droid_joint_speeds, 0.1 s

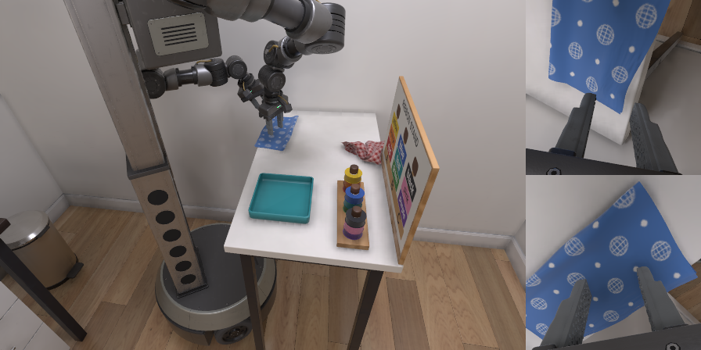R joints 66 -10 -121 86 -56 -26 69, 348 56 835, 7 10 -99, -90 -42 -11, 45. L joints -22 -2 -4 117 -4 -67 62, 367 208 845, 47 -9 -88, -72 53 -44, 34. Torso joints 906. Base. Camera -34 -901 1451, 24 73 -63, 93 -36 -6

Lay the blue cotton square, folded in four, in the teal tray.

[0.01, -0.13, 0.04, -0.43, -0.15, 0.35, -0.82, 0.59, 0.01, 0.06, -0.15, 0.06, 0.22, -0.08, -0.12, 0.69, -0.004, 0.000, 0.000, 0.00]
